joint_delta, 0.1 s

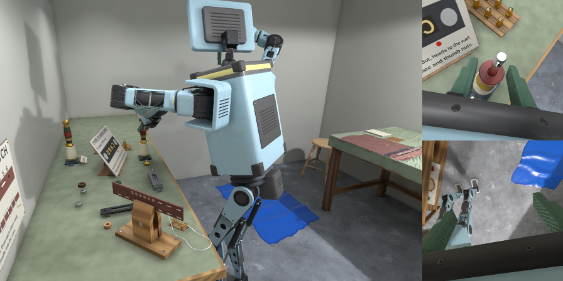R joints 20 131 20 96 135 -105 18, 326 -427 543, 0 0 -100, 0 -100 0, 110. L joints 108 23 -109 106 39 -69 -86, 564 61 182, 71 -6 -70, -10 -100 -1, 42. Torso joints 482. Base. Camera -532 1085 625, 50 -80 -33, -84 -54 2

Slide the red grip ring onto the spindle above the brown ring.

L499500500500499500500510 B500500500
